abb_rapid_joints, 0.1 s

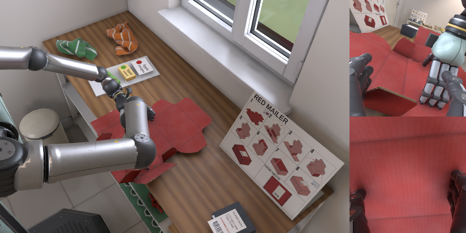R joints 69 16 -100 81 -70 -18 62, 490 -48 14, 1 1 -100, -2 100 1, 126, tips 0 -82 141, 23 78 144, 0 78 144, -23 78 144. L joints 45 32 -74 56 -32 53 128, 571 48 85, 6 -98 -17, -97 -10 24, 119, tips 0 70 145, 23 -68 147, 0 -68 147, -23 -73 145. Torso joints 833. Base. Camera 177 -777 1176, 37 53 -76, 82 -58 0
T_ROB_R: MoveAbsJ [68.9,15.9,-100.1,81.2,-69.9,-18.0,62.4], vmax, fine, tool0;
T_ROB_R: g_MoveTo 126.1;
T_ROB_R: Set_thumb [0.0,-81.7,141.5];
T_ROB_R: Set_index [23.0,78.3,144.2];
T_ROB_R: Set_middle [0.0,78.2,144.2];
T_ROB_R: Set_ring [-23.0,77.8,144.2];
T_ROB_L: MoveAbsJ [45.2,31.7,-74.2,56.2,-32.4,52.8,128.4], vmax, fine, tool0;
T_ROB_L: g_MoveTo 119.5;
T_ROB_L: Set_thumb [0.0,69.6,145.3];
T_ROB_L: Set_index [23.0,-67.7,146.9];
T_ROB_L: Set_middle [0.0,-67.6,146.9];
T_ROB_L: Set_ring [-23.0,-72.6,145.1];
Set_torso [832.6];
Set_base [0.0,0.0,0.0];

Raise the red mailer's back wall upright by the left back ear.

T_ROB_R: MoveAbsJ [67.8,16.0,-100.6,80.5,-68.7,-18.1,62.1], vmax, fine, tool0;
T_ROB_R: Set_thumb [0.0,-75.1,144.6];
T_ROB_R: Set_index [23.0,76.3,145.1];
T_ROB_R: Set_middle [0.0,76.3,145.3];
T_ROB_R: Set_ring [-23.0,75.6,145.4];
T_ROB_L: MoveAbsJ [46.4,33.8,-75.8,59.4,-34.2,54.3,126.7], vmax, fine, tool0;
T_ROB_L: g_MoveTo 126.1;
T_ROB_L: Set_thumb [0.0,72.9,145.3];
T_ROB_L: Set_index [23.0,-71.0,146.9];
T_ROB_L: Set_middle [0.0,-70.9,146.9];
T_ROB_L: Set_ring [-23.0,-70.5,147.0];
Set_torso [831.6];
